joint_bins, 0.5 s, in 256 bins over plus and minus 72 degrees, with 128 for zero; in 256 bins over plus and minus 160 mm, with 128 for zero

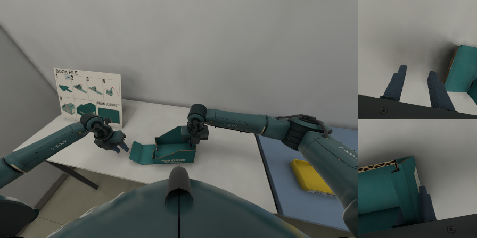R joints 66 26 -86 100 -115 86 71, 425 -66 79, 5 0 -100, 4 -100 0, 8. L joints 31 57 -46 104 -111 80 37, 410 281 50, 2 -19 -98, 4 -98 19, 36. Torso joints 448. Base. Head 0 46. Camera 107 0 578, 70 0 -71, 0 -100 0

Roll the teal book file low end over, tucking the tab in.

128 128 128 128 128 128 128 14 131 120 124 117 122 127 125 84 128 128 128 128 128 128
